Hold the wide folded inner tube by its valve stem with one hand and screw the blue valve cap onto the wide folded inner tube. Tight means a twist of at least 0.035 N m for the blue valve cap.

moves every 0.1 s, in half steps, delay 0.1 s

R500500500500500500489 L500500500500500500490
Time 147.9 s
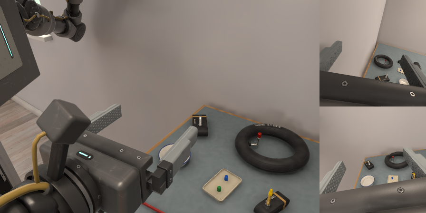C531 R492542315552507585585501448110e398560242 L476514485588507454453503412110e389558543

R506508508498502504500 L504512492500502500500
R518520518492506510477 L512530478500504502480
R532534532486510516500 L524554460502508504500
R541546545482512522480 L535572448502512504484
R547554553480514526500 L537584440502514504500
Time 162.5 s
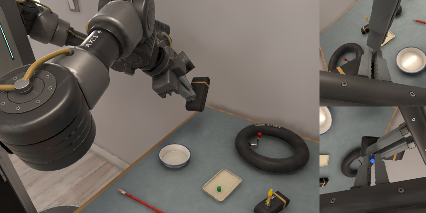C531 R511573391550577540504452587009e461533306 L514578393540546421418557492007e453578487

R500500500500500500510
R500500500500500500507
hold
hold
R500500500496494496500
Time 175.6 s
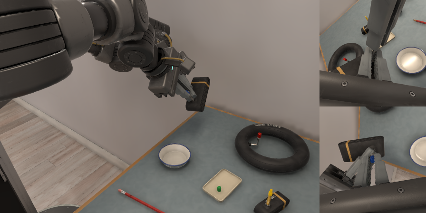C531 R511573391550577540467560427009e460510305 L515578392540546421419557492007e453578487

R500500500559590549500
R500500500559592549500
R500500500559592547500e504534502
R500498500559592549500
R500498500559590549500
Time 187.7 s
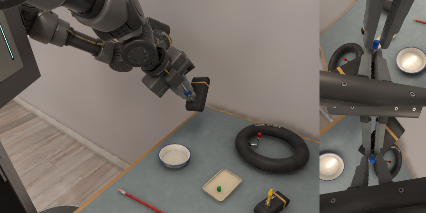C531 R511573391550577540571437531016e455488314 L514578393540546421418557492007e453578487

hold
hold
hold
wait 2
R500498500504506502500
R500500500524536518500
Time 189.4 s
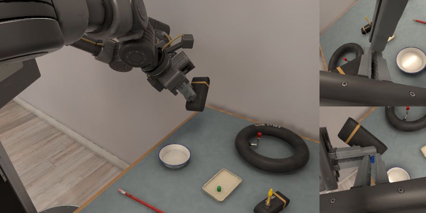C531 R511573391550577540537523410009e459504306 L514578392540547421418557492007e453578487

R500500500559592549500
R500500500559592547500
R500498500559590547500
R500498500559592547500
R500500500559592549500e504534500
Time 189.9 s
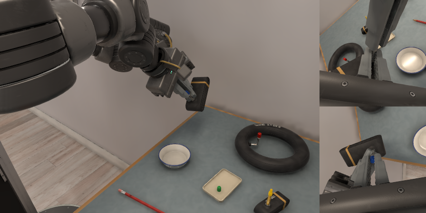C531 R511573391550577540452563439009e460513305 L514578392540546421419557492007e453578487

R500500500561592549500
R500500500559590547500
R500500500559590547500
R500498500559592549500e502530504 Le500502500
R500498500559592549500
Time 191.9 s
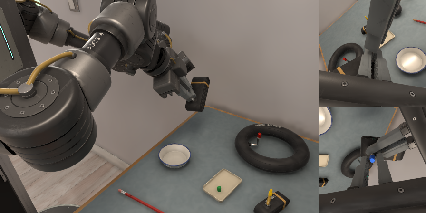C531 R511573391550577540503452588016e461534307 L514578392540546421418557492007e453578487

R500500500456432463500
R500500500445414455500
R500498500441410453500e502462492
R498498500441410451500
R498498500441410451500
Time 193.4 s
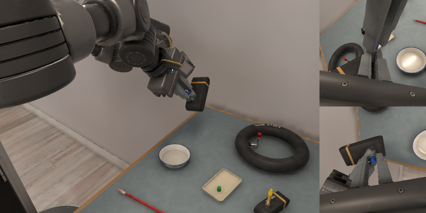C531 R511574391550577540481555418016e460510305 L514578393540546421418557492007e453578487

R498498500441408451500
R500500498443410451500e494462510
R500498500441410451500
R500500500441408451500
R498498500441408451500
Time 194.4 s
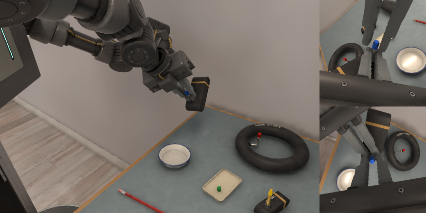C531 R511574392550577540583445502016e456491312 L514578393540546421418557492007e453578487

R500498498464444470500
hold
hold
R500500500500500500484
hold
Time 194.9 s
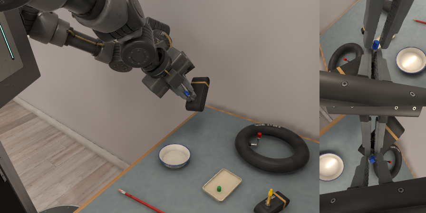C531 R511573391550576540571437531016e455488314 L514578392540546421418557492007e453578487

hold
hold
R500498500504506504500
R500498500524536518500
R500500500546568537500e506522486
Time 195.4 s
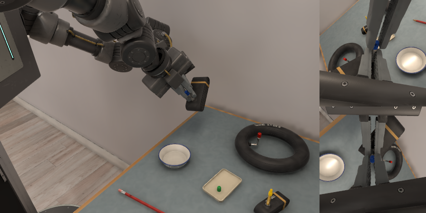C531 R511573391550577540574438527009e455489314 L514578393540546421418557492007e453578487

R500500500557586545500
R500498500559590549500
R500498500559590547500
R500500502559592549500
R500500500559592549500
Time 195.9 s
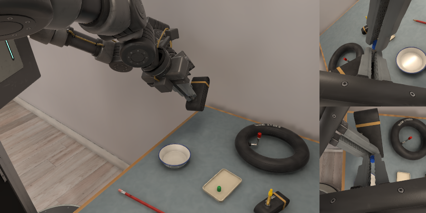C531 R511574391550577540580478444009e457496309 L514578393540546421418557492007e453578487

R500498500559590547500
R500498500559590547500e508538488
R500498500559590547500
R502500500559592547500
R502500500559592549500e506538494
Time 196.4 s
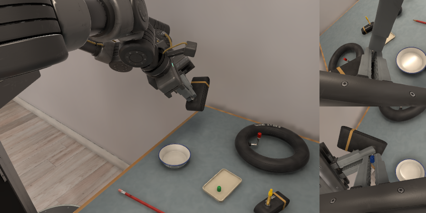C531 R511573391550577540512540409009e459506306 L514578392540546421419557492007e453578487

R502500500559590547500
R500498500559592547500
R500498500559592549500e504534498
R500498500559592549500
R500500500559592547500
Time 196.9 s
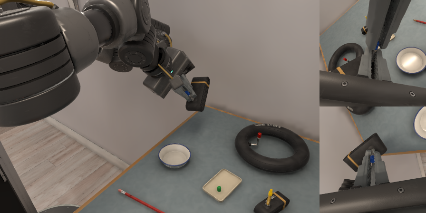C531 R511573391549577541432563463009e460515305 L514578392541546421419557492007e453578486

R500500500559592547500
R500500500559590547500e504532502
R500500500559590547500
R500500500559590549500
R500500500559592549500
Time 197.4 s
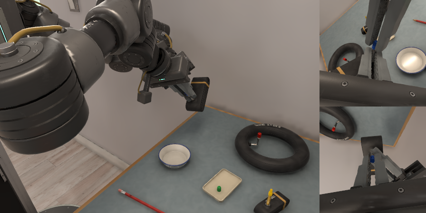C531 R511574392550577541419525553009e461524305 L514578392540547421419557492007e453578486

R500500500559590549500
R500500500559592547500e500530508
R500500500559592549500
R500498500555586545500
R500500500538556528500
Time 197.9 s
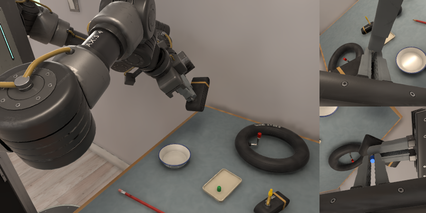C531 R511574392550577540484462591009e461532307 L514578392540546421419557492007e453578487

R500500500516524512500
hold
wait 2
R498500500500500500510
R498500500500500500507
hold
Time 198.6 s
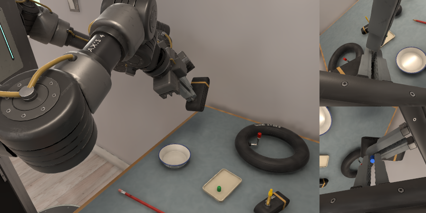C531 R511574391550577541504451587009e461535307 L514578392540546421418557492007e453578487

hold
hold
R500498500
R500498500488480490500
R500498500466448472500
R500500500449424457500e502468490
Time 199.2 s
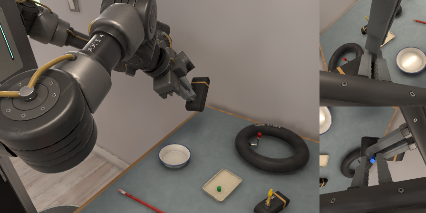C531 R511574392550577541494456590016e461534307 L514578393540546421418557492007e453578487

R500500500443414453500
R498498500443410453500
R498498498443410453500
R500500498443410453500
R500500500441410453500
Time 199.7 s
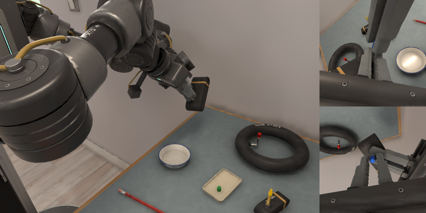C531 R511574392550576541430508571016e461527305 L514578393540546421419557492007e454579487

R500498500443412453500e498460496
R498498502443410451500
R498498500443410451500
R498502498443412453500
R500498498443412453500
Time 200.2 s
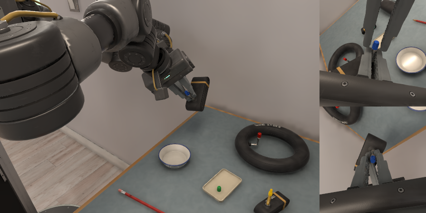C531 R511574392550577541423561479016e461517304 L514578393540546421418557492007e453578487

R500498500443412453500
R498500500443412451500e496460506
R498500500443412451500
R500498500443410453500
R500498500443410453500
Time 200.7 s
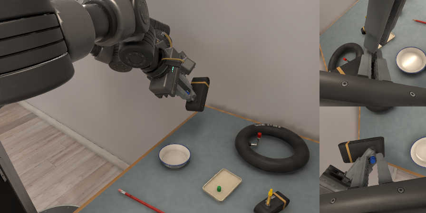C531 R511574392550576540485554417016e460510305 L514578392540546421418557492007e453578487

R500500500443412453500
R498500500441410451500
R498498500443412451500e492458514
R498498498443410451500
R500500498443412453500
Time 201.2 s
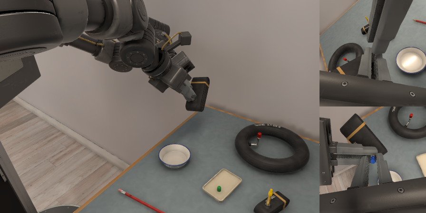C531 R511574392550576541569493428016e458498308 L514578392540546421418557492007e453578487

R500500500443412453500
R500500500441410453500
R498500500441412453500e488460524
R498498500454430463500
R500498500476462480500
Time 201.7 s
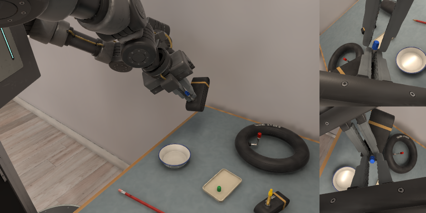C531 R511574392550577540584445501016e456491312 L514578392540546421418557492007e453578487

hold
hold
R498500500500502500484
hold
R498498500500500500500
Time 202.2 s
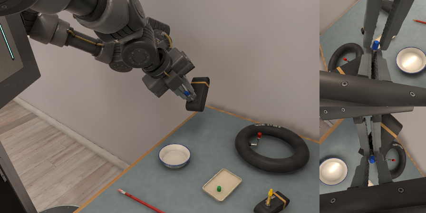C531 R511574391550577540577439520016e455489313 L514578392540546421418557492007e453578487

hold
R500500498512518510500
R500500500534552528500
R500500500552578541500
R500498500557588547500
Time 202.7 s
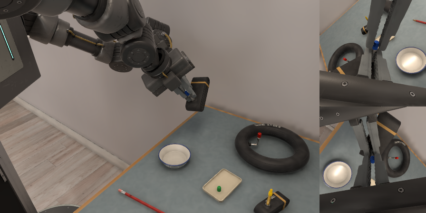C531 R511574392550577540583445503009e456491312 L514578392540546421418557492007e453578487

R500498498559590547500e508532480
R500500500559590547500
R500500500557588547500
R500500500557588547500
R500498500557588547500
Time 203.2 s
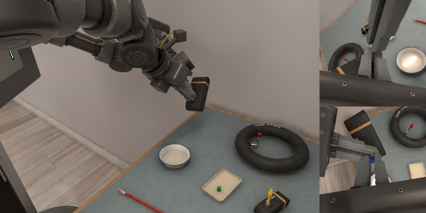C531 R511574392550577540565497424009e458500308 L514578392540547421418557492007e453578487

R500500500559590547500
R500498500557588547500e504530490
R500500500557588547500
R500498500557590547500
R500500500557590547500
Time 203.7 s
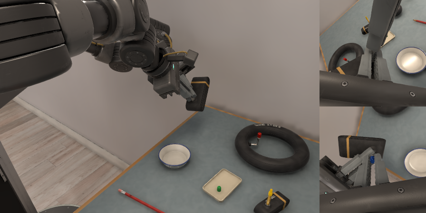C531 R511574392550577540479556420009e460511305 L514578392540547421419557492007e453578487

R500500500557588547500
R500500500557588545500
R500498500557588545500e502530498
R500498500557588547500
R500498500559590547500
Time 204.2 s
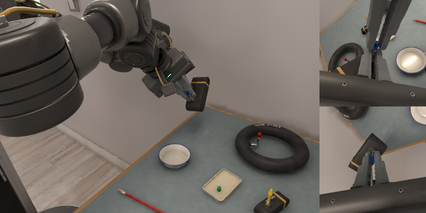C531 R511574391550577540418557494009e461520305 L514578392540546421419557492007e453578487

R500500500559590547500
R500500500557588547500
R500498500557588547500
R500498502557590547500e502528506
R500498502559590547500
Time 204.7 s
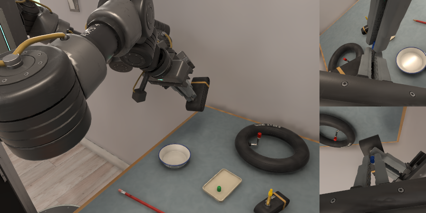C531 R511574391549577541427511568009e461528305 L514578392540546421418557492007e453578486

R500500500559590547500
R500500498557588547500
R500500500546572539500
R498500500526538520500
R498500502508512506500
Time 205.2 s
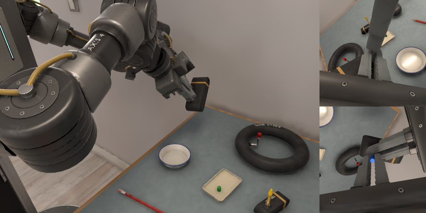C531 R512574391550577540501453588009e461535308 L514578392540547421418557492007e453578487

hold
hold
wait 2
R498500500500500500511
hold
hold
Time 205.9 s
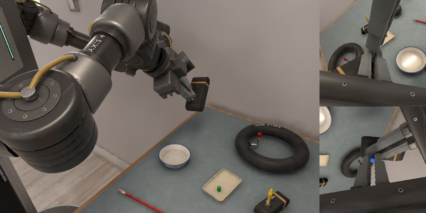C531 R511574392550577540503452588009e461535308 L514578393540547421418557492007e453578487

hold
hold
hold
R494492496e500484492
R486478490e500462478
R480456484e500440474
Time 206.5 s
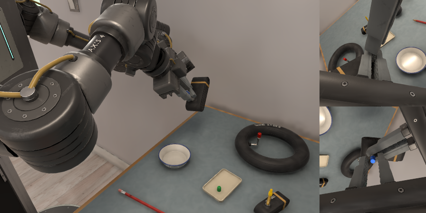C531 R511573391550577540503452588020e461532306 L514578393540546421418557492007e453578487

R476436480e500458484
R480432484500500500517e502486500 L500502502498498502500
R490448490e504496506 L504510508492494506500
R498470496500498502533 L510520516486488512500
R502486500 L514526522480484516500
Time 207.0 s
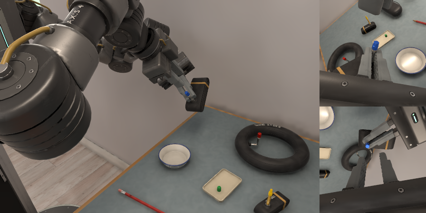C531 R507560387550576541503451587041e461526305 L515579393541545421417555488007e451581487

R500496500500500500522 L514532524476482520500
L516532526474482520500
L516534526474480520500
L516532526474480520500
L516534526474480520500
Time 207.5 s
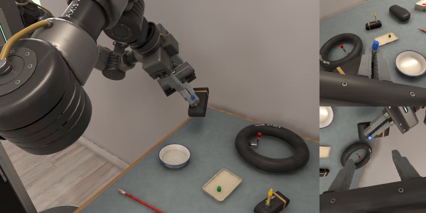C531 R507559387550576541503451587070e461526305 L518587399546536419413537467007e443589489

L516532526476482520500
L516534524476480520500
L514532522474480522500
L512538520476482520500
L512546520482486514500
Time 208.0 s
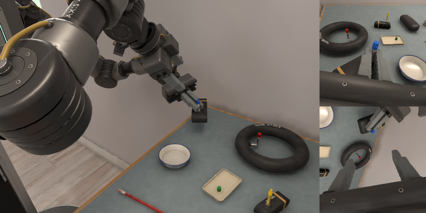C531 R507559387550577541503451587070e461526305 L523596406554527420416509446007e432598488

L508552514488490510500
L504552508
L502542504e486512488
L500530502
L500516500
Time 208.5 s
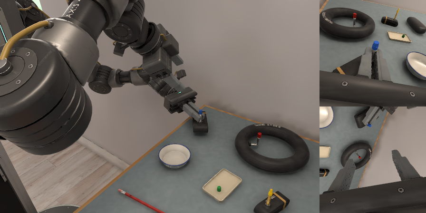C531 R507559388550577541503451587070e461526305 L524608408557524422419500441007e428602485

L500510500
hold
hold
L498500498
hold
